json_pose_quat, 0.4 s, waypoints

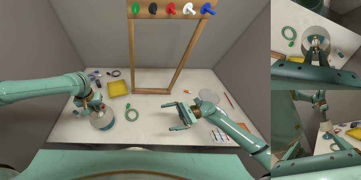R 289 -158 220, -16 98 -8, 99 16 -3, 110. L 328 222 214, -1 0 -100, -17 98 0, 20. Base. Camera 115 1 670, 61 1 -80, 2 -100 0
{"right": {"position": [0.289, -0.158, 0.220], "rotation": [0.525, -0.483, -0.552, -0.432], "gripper": 0.110}, "left": {"position": [0.328, 0.222, 0.214], "rotation": [0.003, 0.087, -0.996, 0.000], "gripper": 0.020}, "base": [0.000, 0.000, 0.000]}

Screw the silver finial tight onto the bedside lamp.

{"left": {"rotation": [0.004, 0.185, -0.983, -0.001]}}
